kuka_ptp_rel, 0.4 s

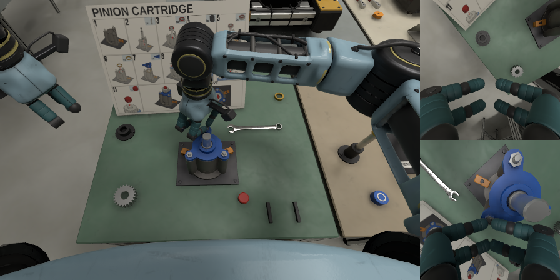R joints 84 16 -88 98 84 -92 -59, 410 16 105, 0 0 -100, -78 62 -1, 3, tips 19 -10 109, 19 9 109, -19 6 108, -19 -6 108. L joints 88 76 -70 126 -80 105 -76, 372 287 216, 0 0 -100, -60 -80 0, 14, tips 19 15 109, 19 -15 109, -19 -14 109, -19 14 109. Torso joints 661. Base. Camera 120 0 544, 49 -2 -87, -3 -100 0

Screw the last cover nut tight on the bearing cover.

R: PTP_REL {A1 -1.85, A2 2.53, A3 1.96, A4 1.16, A5 -1.33, A6 -1.15, A7 44.04}
R: GRIP(0.2)
R: SET_thumb({thumb_x 0.0, thumb_y 5.2, thumb_z -4.3})
R: SET_index({index_x 0.0, index_y -7.9, index_z -8.1})
R: SET_middle({middle_x 0.0, middle_y -7.4, middle_z -7.5})
R: SET_ring({ring_x 0.0, ring_y 7.4, ring_z -7.9})
L: PTP_REL {A1 0.02, A2 0.15, A3 0.04, A4 0.14, A5 0.06, A6 -0.02, A7 0.00}
L: GRIP(13.5)
